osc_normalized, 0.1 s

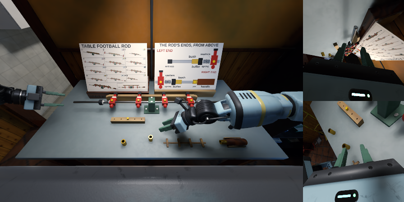R 370 -60 978, 10 71 -70, 86 -42 -30, 40. L 493 484 1041, 42 -71 -57, 81 0 59, 44. Base. Head 0 46. Camera 112 0 1430, 69 0 -72, 0 -100 0

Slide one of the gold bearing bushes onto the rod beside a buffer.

[-0.059, 0.096, -0.025, -0.012, -0.121, 0.170, 0.28, 0.000, 0.000, 0.000, 0.000, 0.000, 0.000, 0.20, 0.000, 0.000, 0.000, 0.000, 0.000]
